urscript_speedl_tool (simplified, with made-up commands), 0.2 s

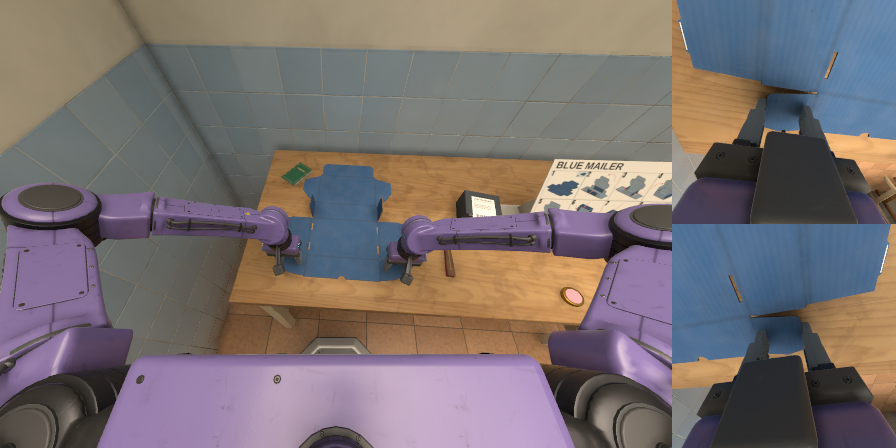R 189 675 270, -6 100 0, 100 6 -7, 48. L -146 675 296, 7 100 0, 100 -7 -7, 48. Base. Head 0 57. Camera 701, 0 84 54, 100 0 0

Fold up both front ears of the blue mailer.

right: speedl(in_tool([0.000, -0.058, -0.062, 0.00, 0.00, 0.00]), a=5)
right: rq_move(133)
left: speedl(in_tool([-0.001, 0.060, -0.060, 0.00, 0.00, 0.00]), a=5)
left: rq_move(132)
set_base([0.000, 0.000, 0.00])
set_head([0.00, 0.00])
